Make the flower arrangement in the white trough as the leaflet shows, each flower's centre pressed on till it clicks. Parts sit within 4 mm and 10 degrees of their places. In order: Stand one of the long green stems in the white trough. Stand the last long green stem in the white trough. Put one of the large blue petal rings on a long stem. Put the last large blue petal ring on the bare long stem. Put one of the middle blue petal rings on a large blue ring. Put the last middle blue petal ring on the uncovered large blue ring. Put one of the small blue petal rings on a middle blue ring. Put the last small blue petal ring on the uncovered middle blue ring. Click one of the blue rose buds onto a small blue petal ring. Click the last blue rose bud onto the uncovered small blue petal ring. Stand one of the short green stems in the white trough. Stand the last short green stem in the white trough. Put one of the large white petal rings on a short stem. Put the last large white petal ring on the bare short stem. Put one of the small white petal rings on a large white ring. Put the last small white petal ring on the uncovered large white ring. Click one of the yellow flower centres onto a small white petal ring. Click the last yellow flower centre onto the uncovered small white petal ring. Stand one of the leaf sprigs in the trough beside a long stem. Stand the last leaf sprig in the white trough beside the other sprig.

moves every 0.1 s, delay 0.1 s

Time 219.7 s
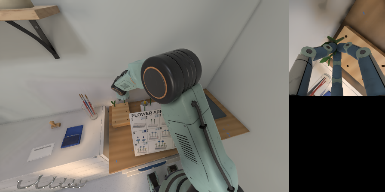C546 R460633380488588546522547415000t500491646i507504646m494504646e515529296

R500446499
R501444500
R504447498i491493494
R509448496
R518454492499502500500
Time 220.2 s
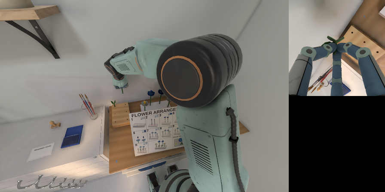C547 R463603379488588546522547415000t500491646i507504646m494504646e523520286

R528465489499505500500
R534479486500511500500
R537493485500516499500
R541505483500518499500
R545513482499518500500
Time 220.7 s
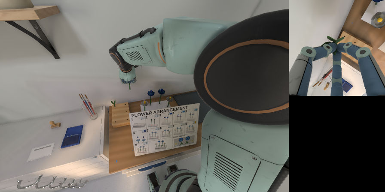C547 R482594371499588547503547412000t500491646i507504646m494504646e534513275

R547517481499516500500
R548519481500515499500
R548520481500516499500
R545520482499516499500i492492494m507494495
R542521485499517499500
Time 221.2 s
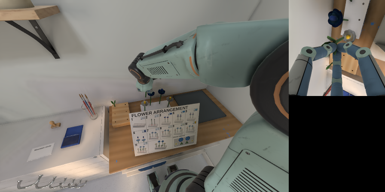C546 R508604360512588545476547415000t500491646i507504646m494504646e542509266

R537522489500518499500
R533524493500519499500
R527527498500518500500
R524536506500517500500
R520542513499515499500
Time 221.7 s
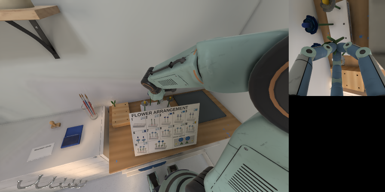C546 R525619358526588539450547428000t500491646i507504646m494504646e540511271

R513545519499515499500
R505541522500513500500
R500529518501510500500
R498518511501506500500
R498508505
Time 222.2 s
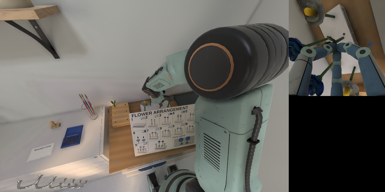C547 R529637366534588532436547440000t500491646i507504646m494504646e533520290

hold
R500500500500500500500m506494496
hold
hold
R505502501498500500500
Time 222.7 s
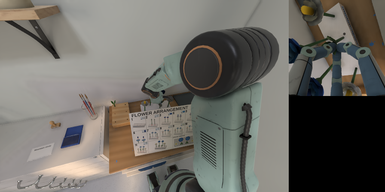C547 R529638367535588532435547440000t500491646i507504646m494504646e532520291

R509504502497500499500
R507505501498500499500
R502505500
R500505500
R499505501
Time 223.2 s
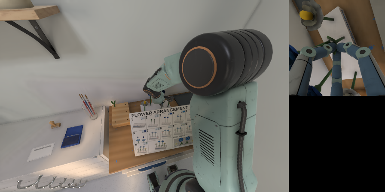C546 R532641367535589529436546438000t500491646i507504646m494504646e532521293

R499505502
R499506502
R500507501
R501509500
R501512499
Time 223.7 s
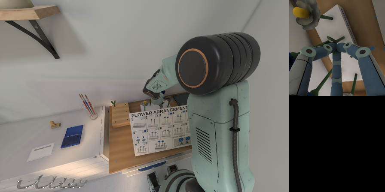C546 R531644368535589529436546438000t500491646i507504646m494504646e531523296

R500515499
R499514500
R500511500
R500506500
R500502500
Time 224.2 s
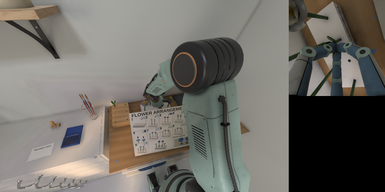C547 R531651367535589529436546438000t500491646i507504646m494504646e530526299

hold
Rm505494496
Rt500507497i494494496m504495497
Rt500502499i498498499m501498499
Rt500499500i501501500m499501500
Rt500497500i503502500m497502500
Rt500495500i504502500m496502500
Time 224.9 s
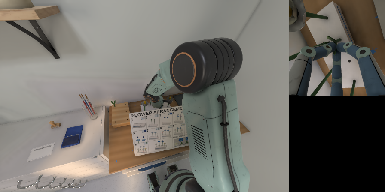C546 R531651368535589529436546438003t500489646i508505646m493504646e530526299

Rt500493500i507504500m492504500
Rt500495500m494503501
Rt500498500
Ri502501501
hold
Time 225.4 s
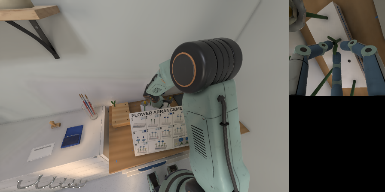C547 R531651368535589529436546438018t500483646i515509646m486508647e530526299

hold
hold
R496493497t500499500m499501500
R493483494
R490470491
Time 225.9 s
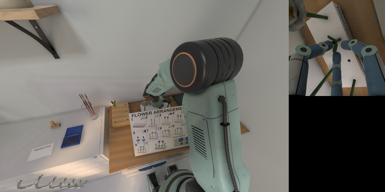C547 R530648367535589529436546438019t500482646i515509647m485509647e530524296

R488462489499502501500
R490462492498508504500
R494466496498514507500
R496467497498517508500
R496465498498517508500
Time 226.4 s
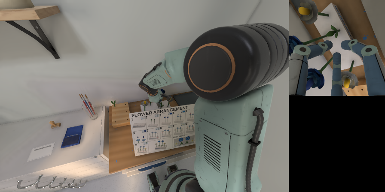C547 R525629363533592523424540448020t500482646i515509647m485509647e534517285

R494466498498517508500
R490468499498517508500
R484474501498516507500
R480482503498516507500
R479489504498517508500
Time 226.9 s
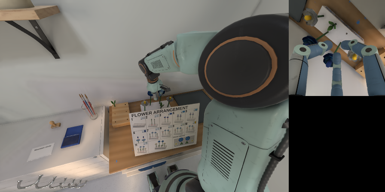C546 R519613362524596511407527474020t500482646i515509647m484509647e536516283

R479495504498517508500
R476501504498517508500
R471504505498517508500
R468505507498516508500
R466507507498516509500
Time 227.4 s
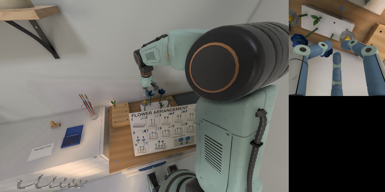C546 R505612364512599502401512505020t500482646i515509647m484509647e532520290

R465508507498517509500
R467507507499517508500
R466507507499517508500
R466506506499516509500
R466507506499516509500
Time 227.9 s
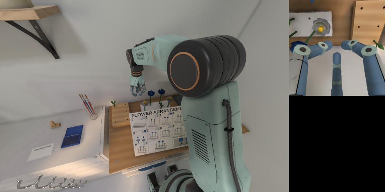C546 R485616368497600498407498537020t500482646i515509647m484509647e526526297

R466507506499517508500
R466507506498517508500
R467507506498516509500
R469507507499516509500
R471507506499517508500
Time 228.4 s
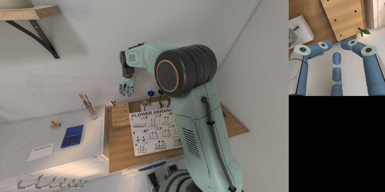C547 R466620372481598498425487564020t500482646i515509647m484509647e520531301

R476508504499517508500
R480508503499517509500
R482511503499517509500
R481516503499516508500
R480524504499516508500
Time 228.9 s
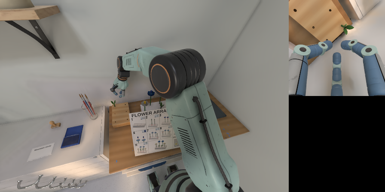C546 R453625374467594505452479585020t500482646i515509647m484509647e517534303

R480532503498517508500
R486533503499516508500
R493531501499514507500
R498523500500511506500
R499515500500507504500
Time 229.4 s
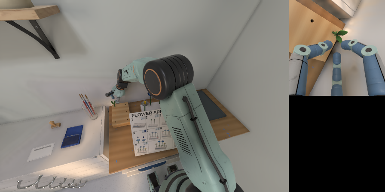C547 R446641375457590513481477596020t500482646i515509647m484509647e514538306

R500507500500503502500
hold
hold
R500500500
R500500500500501500500
R499500500500503500500
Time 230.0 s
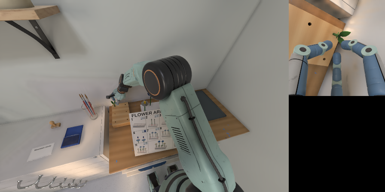C546 R446644376456588515487477596020t500482647i515509647m484509647e514539306

R498501499500506500500
R498502498500510500500
R497502497500514500500
R496502497500517500500
R496503497500518499500
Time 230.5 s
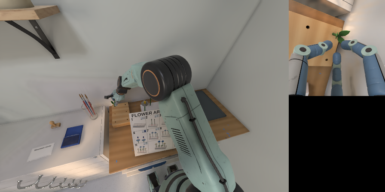C547 R444645375459588523504477597020t500482646i515509647m484509647e512537304

R495503497500518499500
R495502498500518500500
R496503497500518500500
R497503497500518500500
R496502498500517500500
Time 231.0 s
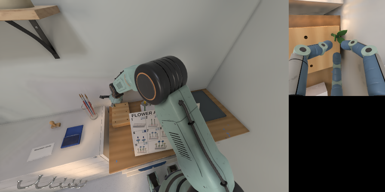C547 R442646374469589535536477590020t500482646i515509647m484509647e508537301

R497502499500515500500
R497502499500514500500
R497501499500514500500
R497501499500514500500
R498502500500512500500
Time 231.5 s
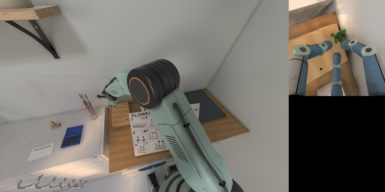C547 R441647373480588542559477577020t500482646i515509647m484509647e504539299

R497505500500511500500
R496508501500510500500
R496511503500506500500
R496513505
R498508504
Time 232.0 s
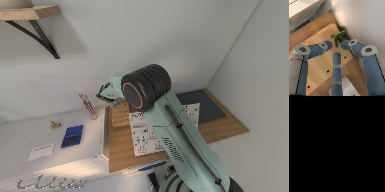C546 R439651374487589545571477566020t500482646i515509647m484509647e500543301

R500503501
R500500500
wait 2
R499500500
hold
R499499500
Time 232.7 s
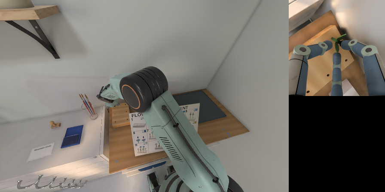C547 R439653375487589545571477566020t500482646i515509647m484509647e499544301

R499499500
hold
hold
Rt500505500i495497500m504497500
hold
Rt500505500i495497500m505497500
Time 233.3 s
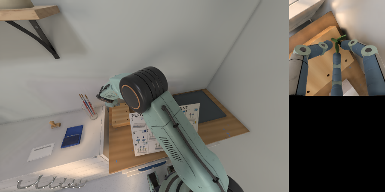C547 R438652375487589545571477566015t500484647i513508647m486508647e499544301

Rt500505500i495497500m505497500
Rt500505500i495497500m505497500
Rt500505500i495497500m505497500
Rt500501500i497499499m502499499
Rt500503497i493496495m506497496
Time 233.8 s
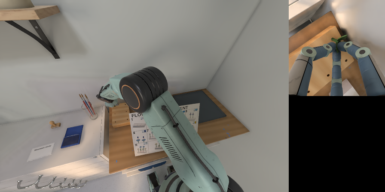C546 R438652375487589545571477566003t500491647i508505648m491504648e499544301

R500501500t500506496i489494493m510495494
Rt500508495i487493492m512495493
R500499500m511496494
R500491500
R500481500t500507497i488494493
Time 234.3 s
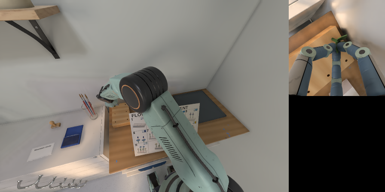C547 R438652375487589545571477566000t500492645i508504647m493503646e500543300

R500468499
R500456499
R501449499
R501448499
R500446500
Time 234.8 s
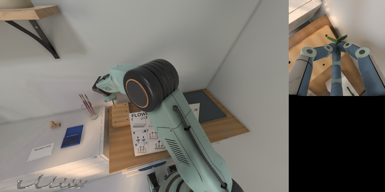C546 R439630375487588545571477566000t500492646i508504647m493503646e506534294

R500446500
R504446499
R510448497
R520452494500499500500
R530462492500497500500t500506497i488493492m511498494
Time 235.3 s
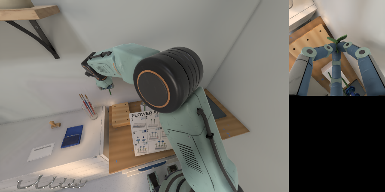C547 R441601374487588545571477566000t500492646i507504647m493503646e514524287

R540476489500491500500
R546490487500485500500
R550502487500484500500
R552510486500486499500
R550514486500488499500
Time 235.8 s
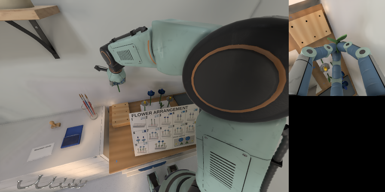C546 R465594367477588542555477580000t500492646i508504647m493503646e534513275

R551516486500488499500
R551516487499488499500
R550516487499488499500
R549516487500488499500
R549516486500487499500
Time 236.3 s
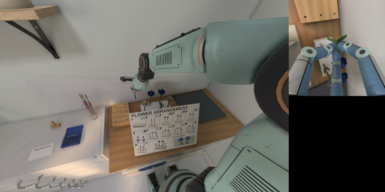C547 R493602359469588535536477590000t500492646i508504647m493503646e544509264

R549518488500485499500
R547521492500484499500
R541525497500483499500
R534528502500484499500
R529535509500486499500
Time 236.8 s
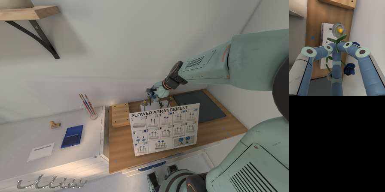C546 R517613354460588525509476597000t500492646i508504647m493503646e546509268

R524542516500487499500m510499495
R515544521500488499500
R506539523500490499500
R501530518500492499500
R499518512501495499500
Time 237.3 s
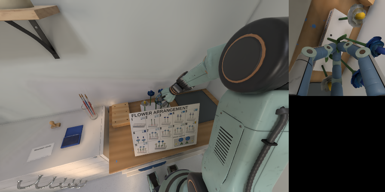C547 R526635363455588515487477596000t500492646i508504647m493504646e548519292

R499508505501498500500
hold
R500500500
hold
R499501500
R496503500500500504500
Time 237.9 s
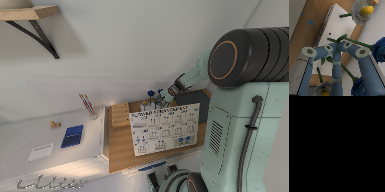C547 R526638365455588514484477596000t500492646i508504647m493504646e548521295

R493504501499500507500
R495505501499500506500t501505497i487492491
R498506500
R499505500
R499505501
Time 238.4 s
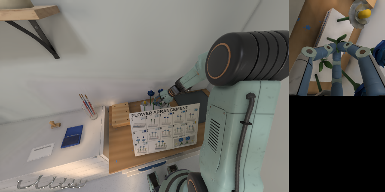C547 R523641365449585513485476596000t500492645i508504646m493504646e549523298

R500505502t500507497i488494493m510495494
R500506502
R500507501
R500509500
R500512500
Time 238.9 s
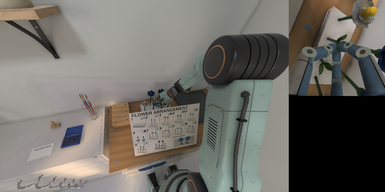C547 R523644366449585513485476596000t500492646i508504647m493503646e549525301

R500515500
R500514500
R500511500
R500507499
hold
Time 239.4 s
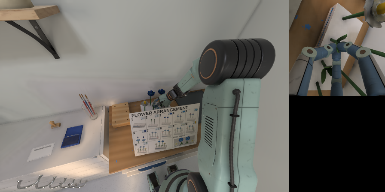C547 R523651366448585513485476596000t500492646i508504647m493503646e549528305

hold
Rt500504498i492494495m507498496
Rt500503498i494496496m505499497
R501500500t500501499i498499499m502499499
Rt500499500i500501500m499500500
